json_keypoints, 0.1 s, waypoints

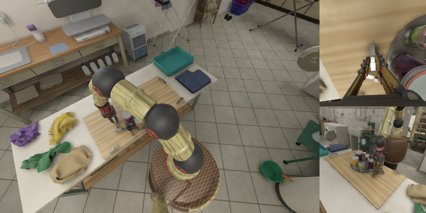R 607 190 58, 0 0 -100, -12 -99 0, 17. Camera 35 154 1003, 42 -31 -85, -59 -80 1
{"arm": {"points": [607.3, 190.3, 178.5, 609.3, 208.5, 58.4, 604.9, 171.7, 58.5]}}

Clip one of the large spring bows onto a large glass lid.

{"arm": {"points": [601.3, 177.2, 238.3, 605.4, 190.3, 118.3, 597.2, 163.4, 118.4]}}
